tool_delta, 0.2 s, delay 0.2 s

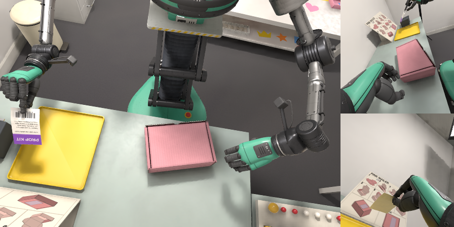R -366 579 265, -4 43 -90, -10 -90 -42, 0, tips 15 39 124, 17 50 125, 6 46 62, -10 43 56, -22 42 51. L 275 630 172, -6 99 16, 94 0 35, 34, tips 15 -22 124, 21 -71 125, 4 -71 125, -12 -72 122, -28 -74 109. Base. Camera 1524, 9 90 42, 99 -10 0

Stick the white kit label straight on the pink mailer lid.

R618502508500509503500t503510496i502489496m500500500r500500500l501499500 L500500500500500500501t500500500i500500500m500500500r500499500l500499500 B500500500
